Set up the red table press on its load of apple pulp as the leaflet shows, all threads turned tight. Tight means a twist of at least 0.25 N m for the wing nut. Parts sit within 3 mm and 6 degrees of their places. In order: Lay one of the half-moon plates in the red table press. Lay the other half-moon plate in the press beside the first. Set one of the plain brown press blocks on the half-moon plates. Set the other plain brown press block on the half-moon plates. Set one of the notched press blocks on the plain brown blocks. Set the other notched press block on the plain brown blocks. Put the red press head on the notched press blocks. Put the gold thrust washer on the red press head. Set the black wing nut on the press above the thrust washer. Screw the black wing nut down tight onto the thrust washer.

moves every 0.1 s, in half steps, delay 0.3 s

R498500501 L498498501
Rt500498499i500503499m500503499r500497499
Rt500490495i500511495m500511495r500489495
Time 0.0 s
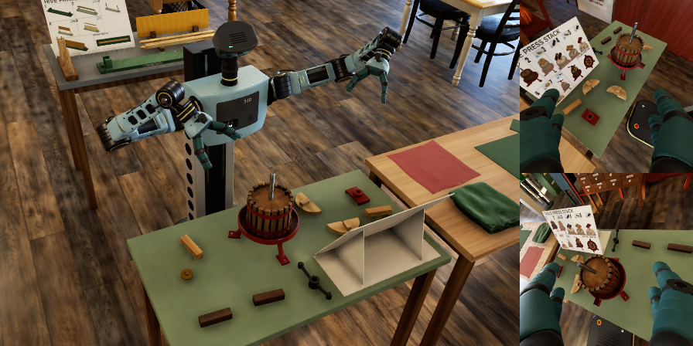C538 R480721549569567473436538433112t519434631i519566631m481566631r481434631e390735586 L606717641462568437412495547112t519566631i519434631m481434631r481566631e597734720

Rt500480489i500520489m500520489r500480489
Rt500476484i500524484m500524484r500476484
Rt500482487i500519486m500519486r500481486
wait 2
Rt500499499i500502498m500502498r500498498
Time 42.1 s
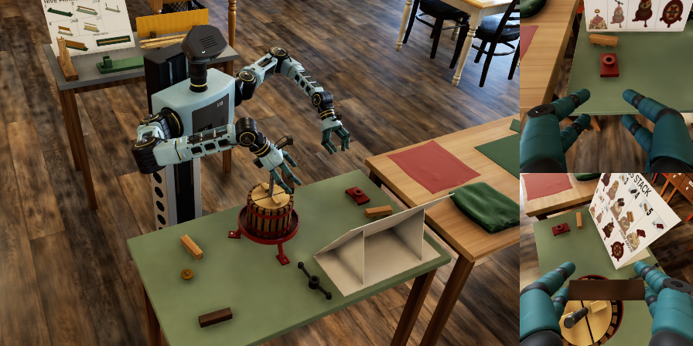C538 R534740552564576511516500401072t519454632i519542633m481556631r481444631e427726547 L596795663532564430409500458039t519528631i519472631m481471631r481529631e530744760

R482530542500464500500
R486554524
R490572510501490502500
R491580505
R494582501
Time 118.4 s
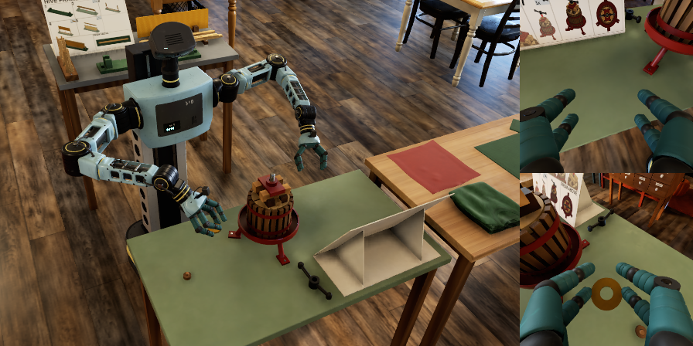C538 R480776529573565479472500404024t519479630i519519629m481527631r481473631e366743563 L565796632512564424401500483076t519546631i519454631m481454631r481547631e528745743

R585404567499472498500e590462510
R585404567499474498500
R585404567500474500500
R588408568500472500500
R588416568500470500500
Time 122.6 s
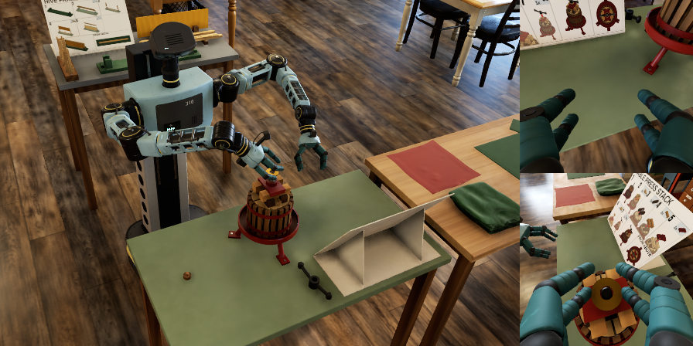C538 R523745561575564516521500402024t519479630i519519629m481527631r481473631e411732571 L565796632512564424401499484076t519546631i519454631m481454631r481547631e528745743

R498510501
R496512502
R496514502
R496514502
R496514500
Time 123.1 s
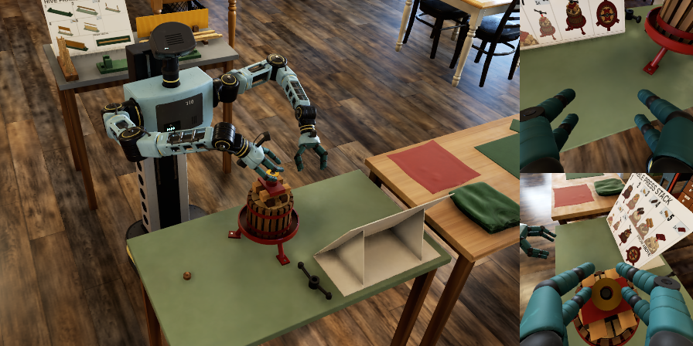C538 R523747561575564515520500402024t519479630i519519629m481527631r481473631e410733570 L565796632512564424401499484076t519546631i519454631m481454631r481547631e528745743

R496514500
R496514500
R496514500
R496512502
R496512502
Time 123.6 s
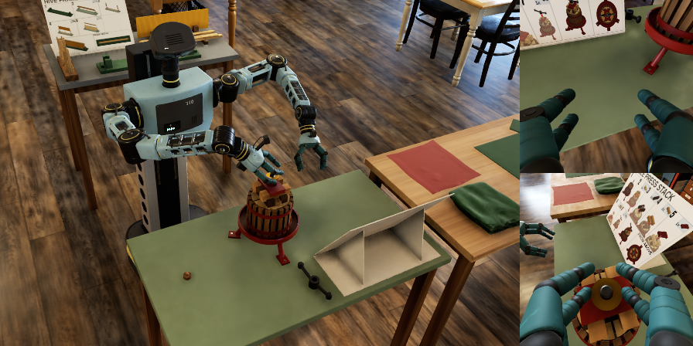C538 R523750561575564515520500402024t519479630i519519629m481527631r481473631e410735570 L565796632512564424401499484076t519546631i519454631m481454631r481547631e528745743

R496512502
hold
hold
hold
hold
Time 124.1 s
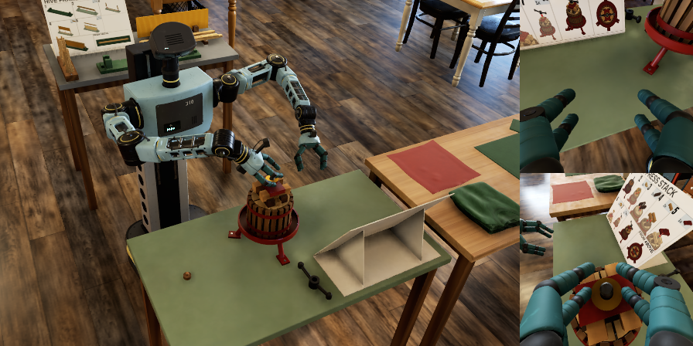C538 R523752561575564515520500402024t519479630i519519629m481527631r481473631e409736569 L565796632512564424401499484076t519546631i519454631m481454631r481547631e528745743

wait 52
Rt500498500i500502501m500494499r500506499
Rt500492501i500509502m500501500r500498500
Rt500486501i500516502m500509500r500491500
Rt500486500i500516501m500510500r500489500
Rt500491500m500509500r500490500
Ri500506500r500495500
hold
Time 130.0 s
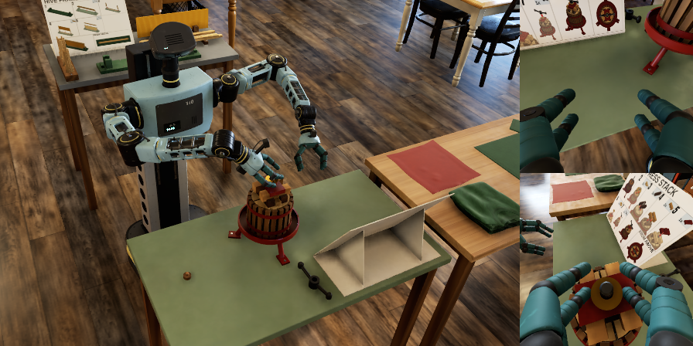C538 R523753561575564515520500402045t519468631i519530631m481531631r481469631e409737569 L565796632512564424401499484076t519546631i519454631m481454631r481547631e528745743

Rt500499500i500502500r500499500 Lt500499500i500501500m500501500
R497484499t500499500i500502500m500501500r500499500 L502490499505494502500t500488500i500512500m500511500r500489500
R497462499t500499500 L508476498514482504500
R484438495500504500500r500499500 L517462498522470506500t500488500i500511500m500511500r500489500
R462426489500510500500 L521454497524464507500t500495500i500510500m500511500r500489500
R428446481500518500500e431468479 L524450498526462506500t500495500i500505500m500505500r500495500
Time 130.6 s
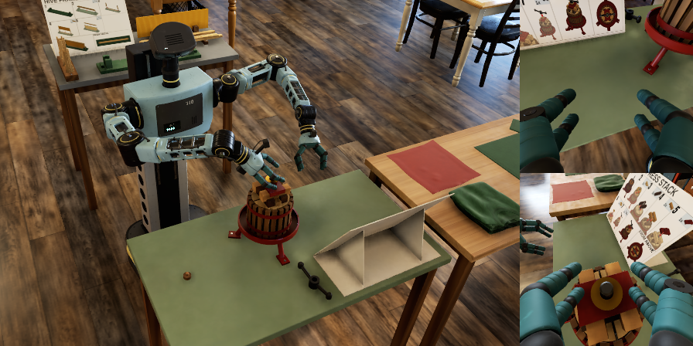C538 R523752561575564515520500402060t519462631i519538631m481538631r481462631e409736569 L565796632513564425401499483071t519543631i519456631m481456631r481545632e528745743

R398482472500524500500e392484466 L523450496525460509500t500495500i500505500m500505500r500495500
R376522466500526500500e369504461 L523450496526460511500t500497500i500504499m500504499r500496499
R367546462502524499500e361518467 L523452496525460512500t500494499i500510498m500510498r500490498
R367558462503522501500 L523452496526462513500t500498499i500504499m500504499r500496499
R370564462501522502500 L526452497524462514500t500501500i500499500m500499500r500501500
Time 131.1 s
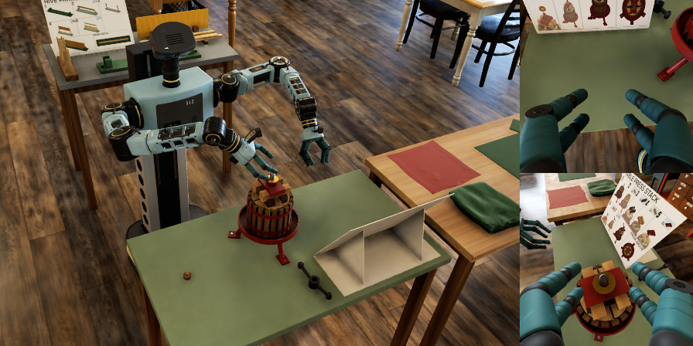C538 R512742557576564507510499400061t519461631i519539631m481538631r481461631e395731565 L570787632525578442409499458043t519529631i519470631m481470631r481531632e534746736

R371566464502522504500 L525452495523462517500t500502501i500496501r500503501
R371568464501520502500 L525452495521460518500
R371568464501520502500 L523454496521462518500
R370570462501520502500 L524452498520462519500
R371568464502522504500 L524454498519462522500
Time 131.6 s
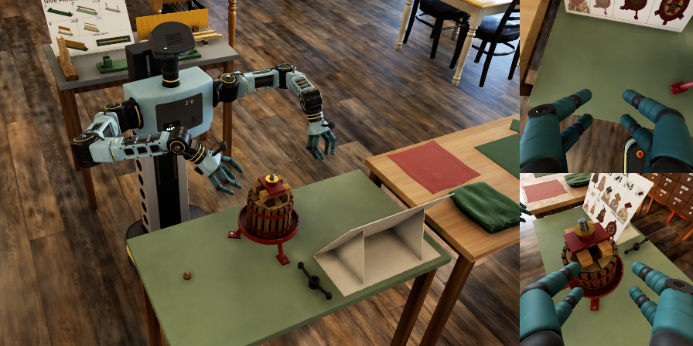C538 R488752550577564495494499400061t519461631i519539631m481538631r481461631e372736563 L576779632529588462422499437038t519528631i519474631m481474631r481527631e540747725

R372568463502522504500 L524454498519462522500
R372570463501522502500 L526454497517462523500
R372570463501520502500 L526454497515462524500
R372570463501520502500 L526454497514462525500
R372568463501522502500 L524454498514462525500
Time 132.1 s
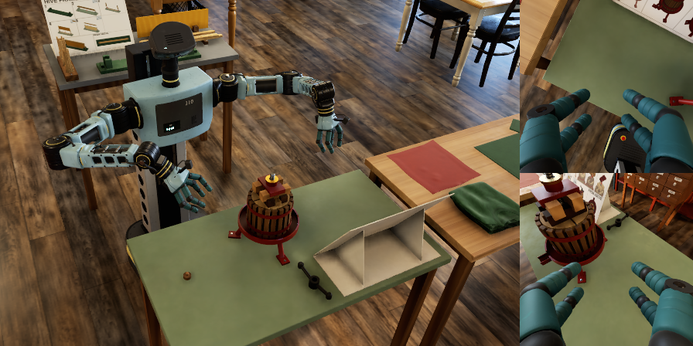C538 R460767541575564483478500403061t519461631i519539631m481538631r481461631e343745572 L582769632522596483444498417040t519528631i519472631m481472631r481528631e545746705

R372568463501522502500 L526456497512464525500e488450420
R372568463501522502500 L526456497510464526500e481430419
R375566464501522502500 L521462500506470519500e481436437
R378564465501522502500e454508569 Le486456462
R389558468501520502500e465508561
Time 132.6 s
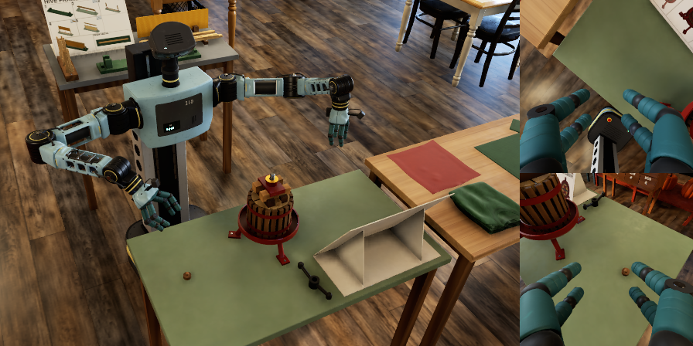C538 R434782533571564472463500407061t519461631i519539631m481538631r481461631e326748587 L587760631506600497469499405040t519528631i519472631m481472631r481528631e544738688

R405548473499516503500e472510549 L502496504
R433534482499512503500 L501498502
R463520491
R485508497
R496502500500500500500
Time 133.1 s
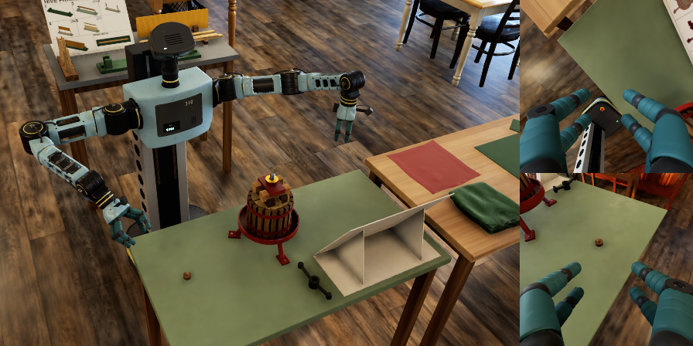C538 R411794526566565463451500413061t519461631i519539631m481538631r481461631e318750599 L589756631500600499479499402040t519528631i519472631m481472631r481528631e543732684

L499498503500500500500
hold
hold
B500500499
L498500501 B502503493
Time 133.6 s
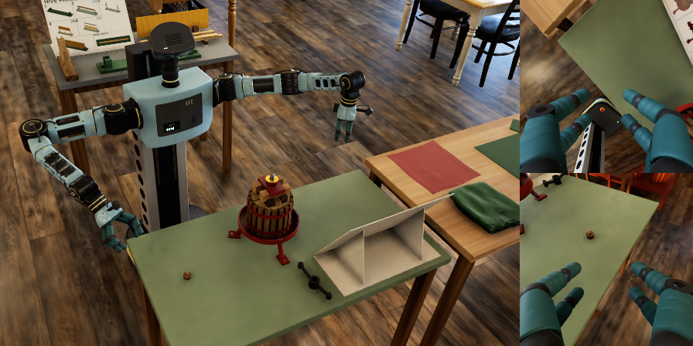C538 R408796525565565461449500414061t519461631i519539631m481538631r481461631e318750600 L589756631500600499479499402040t519528631i519472631m481472631r481528631e543732684

B504507483
B508512471
B511516460
B514521449
B516524440
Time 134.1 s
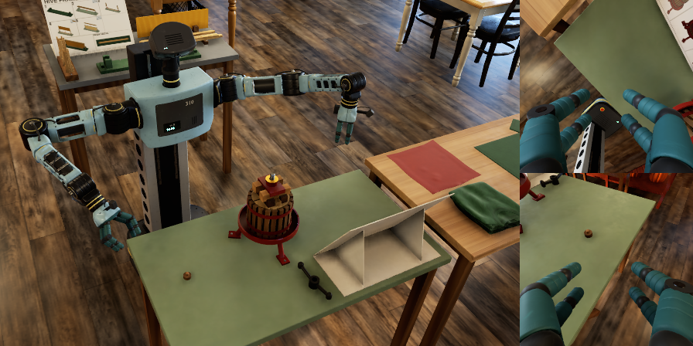C538 R404796526564565459446500416061t519461631i519539631m481538631r481461631e317750605 L589756624500600499475499403040t519528631i519472631m481472631r481528631e546732678

B519527432
B521529426
B522531421
B523532418
B523533417
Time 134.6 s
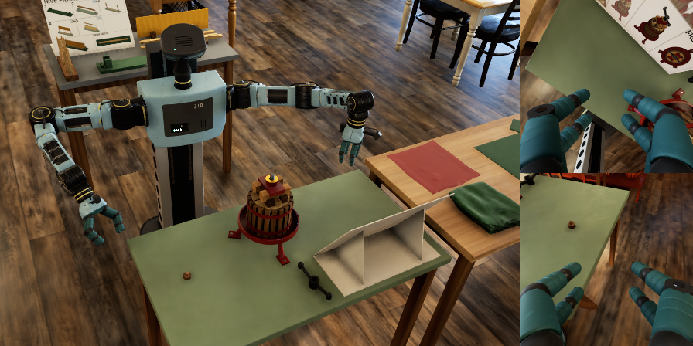C538 R386796532553565446429500430061t519461631i519539631m481538631r481461631e319750627 L589756587500600499454499411040t519528631i519472631m481472631r481528631e558732649

B523532418
B522531420
B521529425
B519527431
B517524440
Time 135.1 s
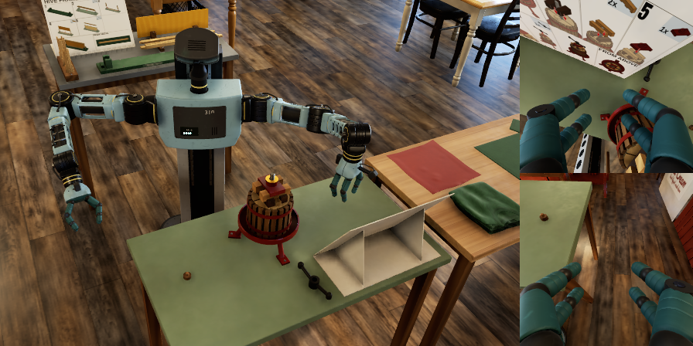C538 R366795545535565433411500454061t519461631i519539631m481538631r481461631e329750656 L576756539499600500431499428040t519528631i519472631m481472631r481528631e564732609

B514521448
B511517459
R499498503 B508512470
B505507482
hold
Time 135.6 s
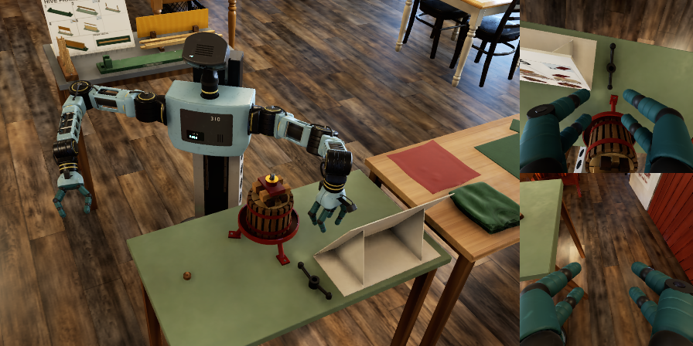C538 R354796558521565427404500473061t519461631i519539631m481538631r481461631e341750675 L558756509499600500417499444040t519528631i519472631m481472631r481528631e561732579

hold
hold
hold
hold
L496536502
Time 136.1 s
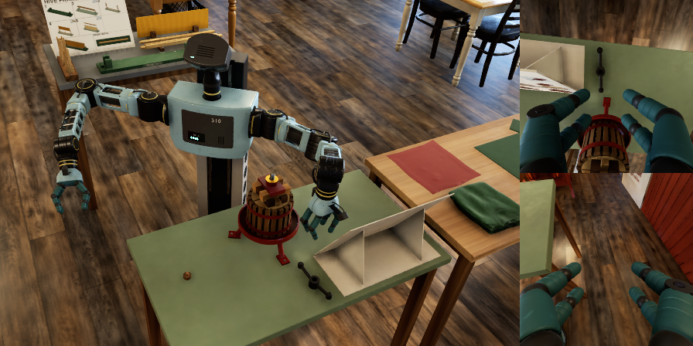C538 R352795560518565426403500476061t519461631i519539631m481538631r481461631e343750677 L555756505499600500415499447040t519528631i519472631m481472631r481528631e560732575

L493574504
L492612502
L493628499
L496638497
L499640498
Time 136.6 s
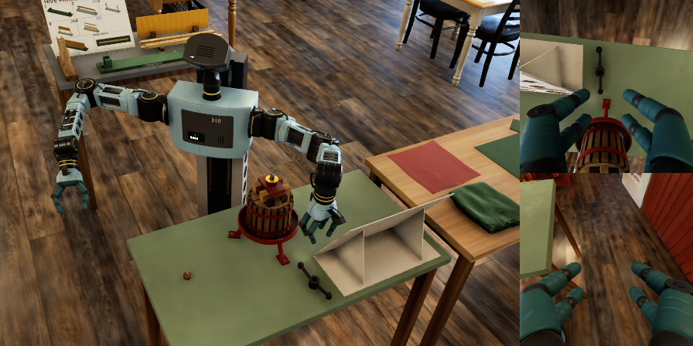C538 R352796560518565426403500476061t519461631i519539631m481538631r481461631e343750677 L554765505500600500415500447040t519528631i519472631m481472631r481528631e563737576

L505638502498498501500
L509632504
L516616507
L516594509
L514558508
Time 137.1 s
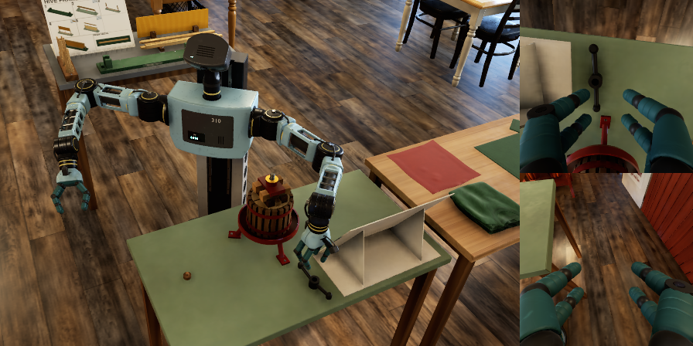C538 R352795560518565426403500476061t519461631i519539631m481538631r481461631e343750677 L554794504500600500416500446040t519528631i519472631m481472631r481528631e569748579

L507528505
hold
L501502502
hold
hold
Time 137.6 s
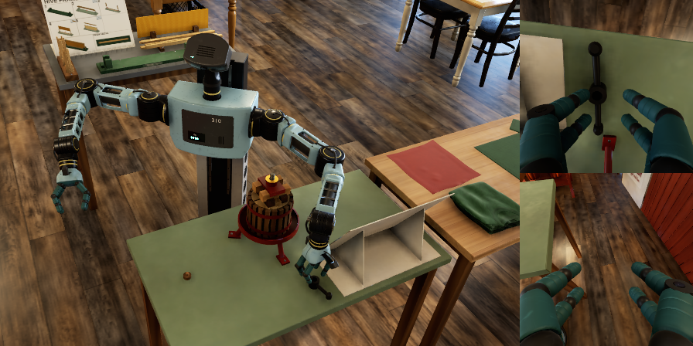C538 R352795560518565426403500476061t519461631i519539631m481538631r481461631e343750677 L556806505499600499416499446040t519528631i519472631m481472631r481528631e570752581

hold
L511524512502498499500
L520548519
L521568521
L512566514t500494500i500505500m500504501r500495500
L506550506
L502530504t500494500i500505500m500505500r500495500
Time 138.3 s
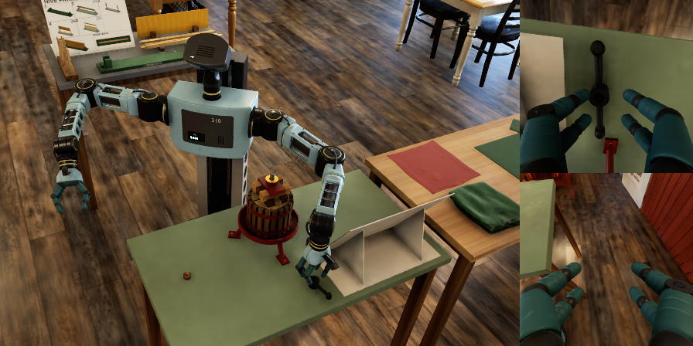C538 R352796560518565426403500476061t519461631i519539631m481538631r481461631e343750677 L558811507500600500416500445040t519528631i519472631m481472631r481528631e572754582

Lt500494500i500505500m500506500r500495500
Lt500494500i500505500m500506500r500495500
Lt500494500i500505500m500506500r500495500
Lt500494500i500505500m500506500r500495500
Lt500494500i500505500m500506500r500495500
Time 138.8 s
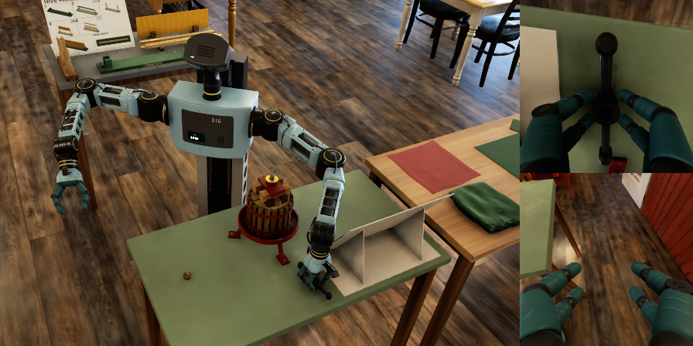C538 R352795560518565426403500476061t519461631i519539631m481538631r481461631e343750677 L559819508500600500416500445025t519519631i519478631m481479631r481522631e572756583

Lt500499500i500505500m500506500r500495500
Li500505500m500506500r500495500
Li500500499m500500499r500495500
Lt500495498i500504498m500505498r500496498
Lt500489496i500512495m500513494r500488495
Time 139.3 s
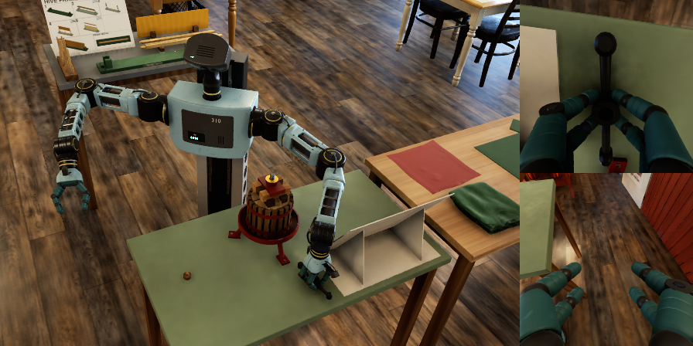C538 R352795560518565426403500476061t519461631i519539631m481538631r481461631e343750677 L559819508500600500416500445013t519514632i519485631m481486632r481515631e572756583

Lt500485493i500521491m500522490r500481490
Lt500484493i500523489m500524488r500479489
hold
Lt499486494i500521490m500522489
hold
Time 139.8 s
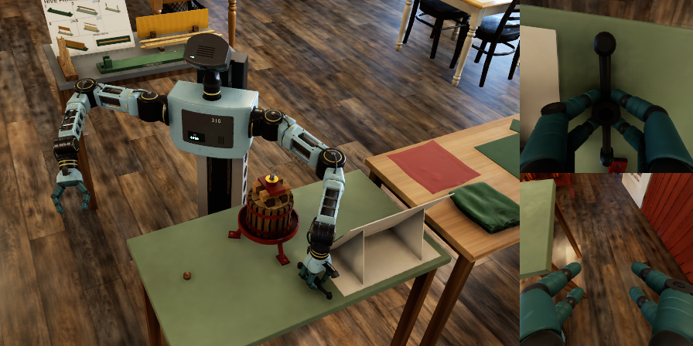C538 R352795560518565426403500476061t519461631i519539631m481538631r481461631e343750677 L559819508500600500416500445008t519511630i519487630m481488631r481512630e572756583

hold
L496474502
L494450501
L480428502
L469422501
L471442502
L482466501
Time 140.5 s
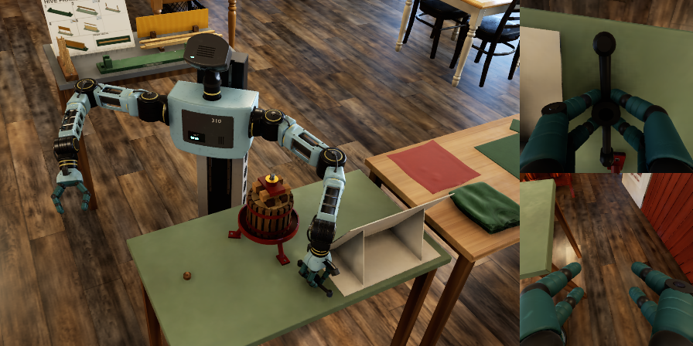C538 R352795560518565426403500476061t519461631i519539631m481538631r481461631e343750677 L558814508500600500416500445008t519511630i519487630m481488631r481512630e572754583

hold
hold
hold
L499496503
R499496503 L499494503e498492496
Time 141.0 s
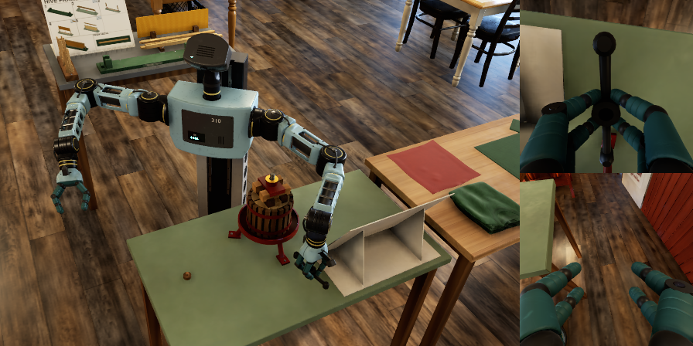C538 R352795560518565426403500476061t519461631i519539631m481538631r481461631e343750677 L554807508500600500416500445008t519511630i519487630m481488631r481512630e572752582

R499488503e499490498 L499486503e499482498
R499474503e499476498 L499472503e499472498
R501460502e499464498 L499458503e499462498
R501446502e499458498 L499444503e497456499
R501440502e499452498 L501438502e496450497
R499438503e499446498 L501436502e496444497
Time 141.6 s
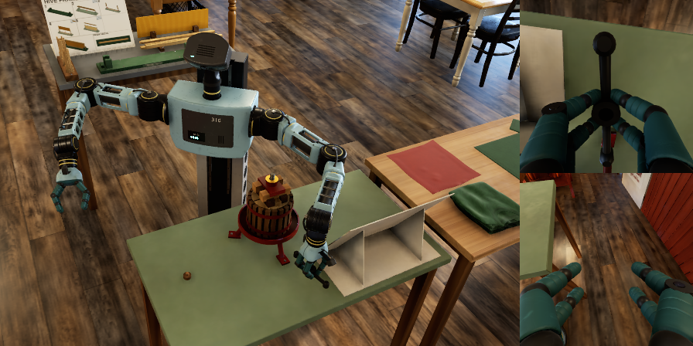C538 R352794560518565426403500476061t519461631i519539631m481538631r481461631e343748677 L554805508500600500416500445008t519511630i519487630m481488631r481512630e572750582

R499440503e499442498 L499436503e496440497
R499442503e499440498 L499438503e498440496
R499442503e499442498 L499440503e498442496
R501446502e499446498 L501444502e498446496
R501452502e498452496 L501450502e496452497
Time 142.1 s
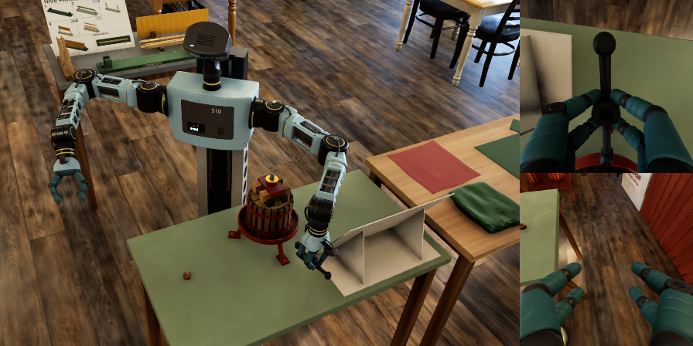C538 R352781560518565426403500476061t519461631i519539631m481538631r481461631e343736677 L554792508500600500416500445008t519511630i519487630m481488631r481512630e572738582

R501452502e498452496 L501448502e497454499
R499448503e499450498 L499446503e499450498
R499450503e499450498 L499448503e497452499
R499448503e499450498 L499446503t499487494i501521489m501522488r501479489e499448498
R501450502e499452498 L500448504e498452496
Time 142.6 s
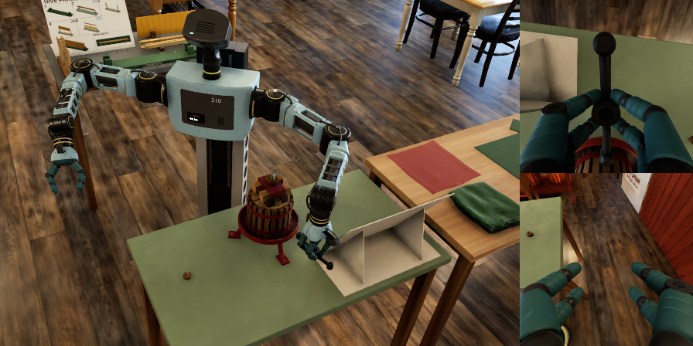C538 R352772560518565426403500476061t519461631i519539631m481538631r481461631e343728677 L554783508500600500416500445008t519511630i519487630m481488631r481512630e572729582

R501454502e498454496 L499450503e498452496
R501458502e499458498 L500456504e498458496
R499462503e499460498 L501460502i501521490m501522489r501479490e496460497
R499456503e499456498 L501454502i501521490m501522489r501479490e496456497
R499452503e499448498 L501450502i501521490m501522489r501479490e496450497
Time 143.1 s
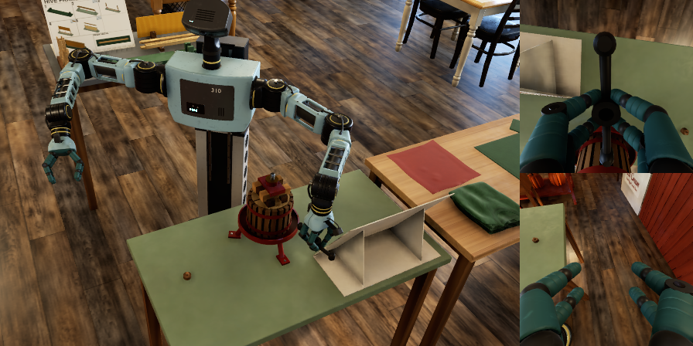C538 R352761560518565426403500476061t519461631i519539631m481538631r481461631e343718677 L554773508500600500416500445008t519511630i519487630m481489631r481512630e572719582

R499456503e498444496 L499452503t499487495i501521490m501522489r501479489e497448499
R500466504e498456496 L499464503i501521490m501522489r501479489e498460501
Re498474496 L499478503i501521490m501522489r501479489e497474495
Li501521490m501522489r501479489e498490496
Re498498496 Li501521490m501522489r501479489e497498499
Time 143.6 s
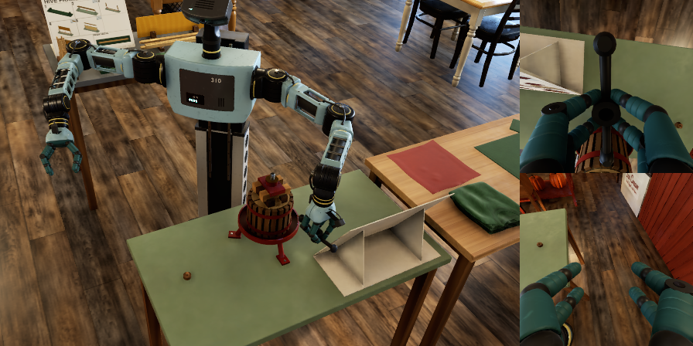C538 R352752560518565426403500476061t519461631i519539631m481538631r481461631e343706677 L554763508500600500416500445008t519511631i519487630m481489631r481512630e572708582

Li501521490m501522489r501479489
Li501521490m501522489r501479489
Li501521490m501522489r501479489
Li501521489m501522489r501479489
L493484516500492500500i501521489m501522489r501479489
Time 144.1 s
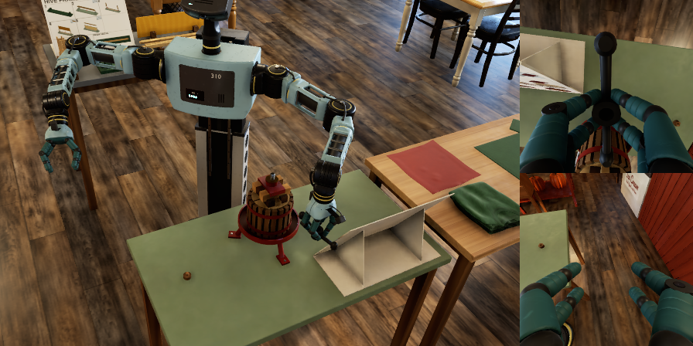C538 R352751560518565426403500476061t519461631i519539631m481538631r481461631e343705677 L554762507500600500416500445008t519511631i519488630m481489631r481512630e572707582

L480464534500478500500i502521489m502522489r502479489
L465444561500464500500t498487494i502521489m502522489r502479489
L450436583500456500500i502521490m502522489r502479489
L441436596501452502500i502521490m502522489r502479489
L436438604501452502500i502521490m502522489r502479489
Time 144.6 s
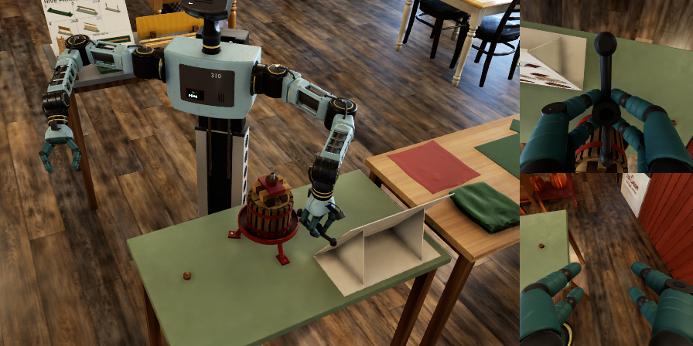C538 R352751560518565426403500476061t519461631i519539631m481538631r481461631e343705677 L552759510500600500420500440008t519511631i519488630m481489631r481512630e573706584

L434442607501450502500i502521490m502522489r502479489
L433442610503450501500i502521490m502522489r502479489
L433444610503450501500i502521489m502522489r502479489
L433446610503452501500i502521489m502522489r502479489
L435450609503452501500i502521489m502522489r502479489
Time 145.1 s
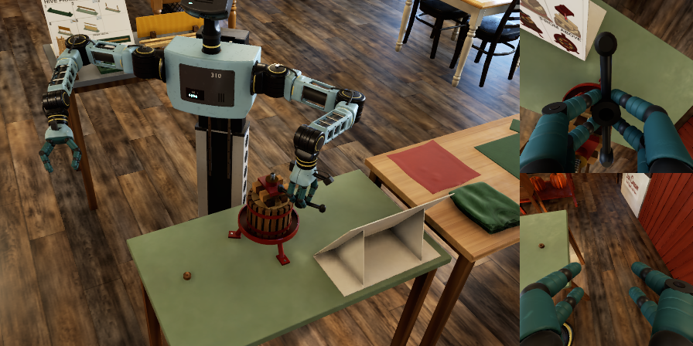C538 R352750560518565426403500476061t519461631i519539631m481538631r481461631e343705677 L540747529500600499444499417008t519512631i519488630m481489631r481512630e581704593

L435454606503450501500i502521489m502522489r502479489
L443468595503452501500i502521490m502522489r502479489
L452492579503456501500i502521490m502522489r502479489
L466516558504466503500i502521489m502522489r502479489
L480540534i502521489m502522489r502479489
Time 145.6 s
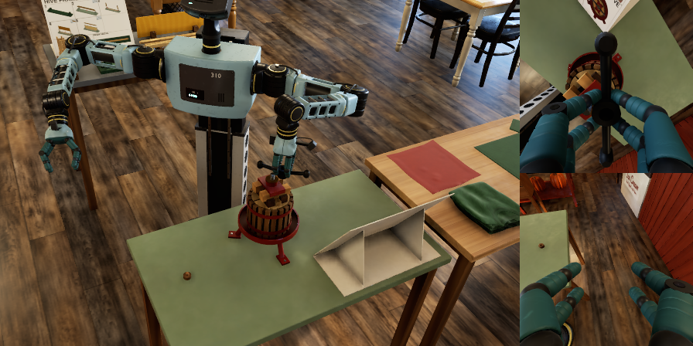C538 R352750560518565426403500476061t519461631i519539631m481538631r481461631e343705677 L526737553500600498480498402008t519512631i519488630m481489631r481512630e584701599

L493542516i502521489m502522489r502479489
Li502521489m502522489r502479489
L502510504500500500500i502521489m502522489r502479489
R501498502 Li502521489m502522489r502479489
Li502521489m502522489r502479489
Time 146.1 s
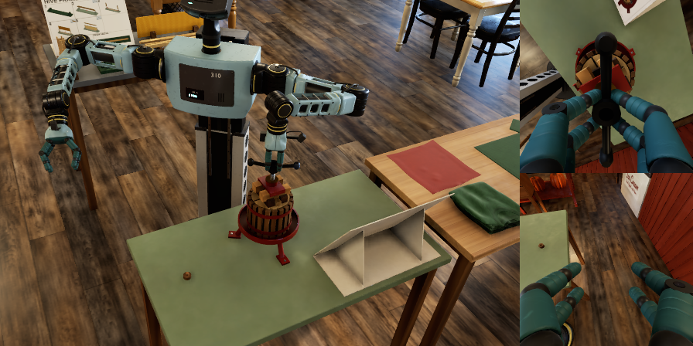C538 R352751560518565426403500476061t519461631i519539631m481538631r481461631e343705677 L521743560499600500495500400008t519512631i519488630m481489631r481512630e585702601

L499498503i502521489m502522489r502479489
Li502521489m502522489r502479489
L499502503i502521489m502522489r502479489
L500506504i502521489m502522489r502479489
L500510504i502521489m502522489r502479489
L502512504500498500500i502521489m502522489r502479489
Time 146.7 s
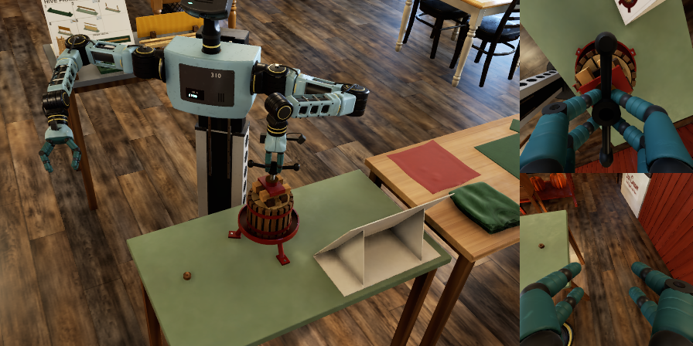C538 R352750560518565426403500476061t519461631i519539631m481538631r481461631e343705677 L521743560499600500494500400008t519512631i519488630m481489631r481512630e585702601

L502512504i502521489m502522489r502479489
L501512502i502521489m502522489r502479489
L501512502500500500500i502521489m502522489r502479489
L501508502i502521489m502522489r502479489
Li502521489m502522489r502479489
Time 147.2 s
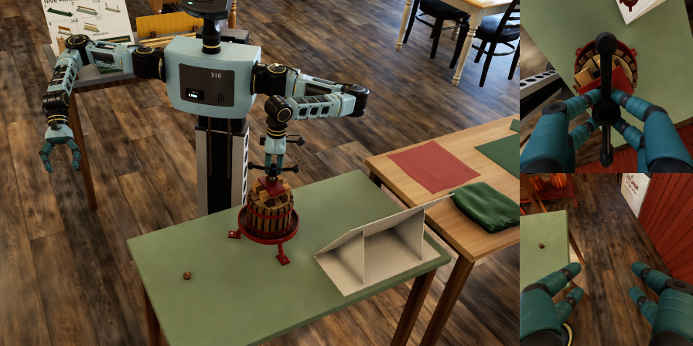C538 R352750560518565426403500476061t519461631i519539631m481538631r481461631e343705677 L521746560499600500495500400008t519512631i519488630m481489631r481512630e585703601

L501498502i502521490m502522489r502479489
Li502521490m502522489r502479489
Li502521490m502522489r502479489
Li502521489m502522489r502479489
Li502521489m502522489r502479489
